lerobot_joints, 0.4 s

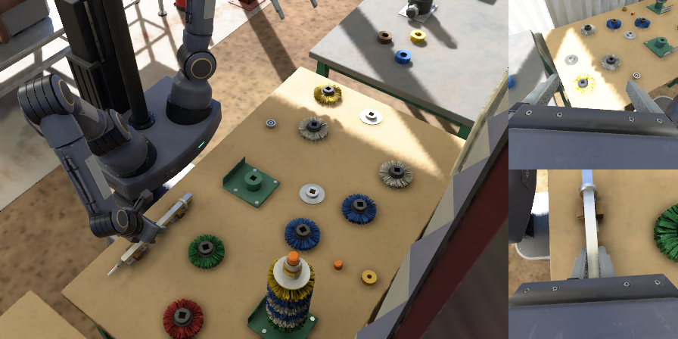R joints 30 17 -8 118 17 55 41, 316 -287 742, 0 57 -82, 100 -1 0, 16. L joints 56 -4 -28 93 50 96 56, 250 510 998, 76 -37 -53, -50 -86 -11, 110. Torso joints 345. Base. Camera 971 -731 1894, -37 52 -77, 81 59 0
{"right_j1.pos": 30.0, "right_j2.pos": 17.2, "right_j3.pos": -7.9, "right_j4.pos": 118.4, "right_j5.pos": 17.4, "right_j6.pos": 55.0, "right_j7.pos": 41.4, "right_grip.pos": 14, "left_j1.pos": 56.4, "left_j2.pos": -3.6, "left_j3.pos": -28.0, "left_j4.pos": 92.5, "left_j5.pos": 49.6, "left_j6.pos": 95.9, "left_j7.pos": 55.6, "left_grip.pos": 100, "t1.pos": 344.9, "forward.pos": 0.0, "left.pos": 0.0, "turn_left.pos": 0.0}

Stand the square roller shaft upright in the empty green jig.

{"right_j1.pos": 28.9, "right_j2.pos": 14.5, "right_j3.pos": -7.9, "right_j4.pos": 118.2, "right_j5.pos": 16.4, "right_j6.pos": 57.4, "right_j7.pos": 43.4, "right_grip.pos": 0, "left_j1.pos": 56.4, "left_j2.pos": -3.6, "left_j3.pos": -28.0, "left_j4.pos": 92.6, "left_j5.pos": 49.6, "left_j6.pos": 95.9, "left_j7.pos": 55.5, "left_grip.pos": 100, "t1.pos": 345.2, "forward.pos": 0.2, "left.pos": -0.1, "turn_left.pos": 0.0}
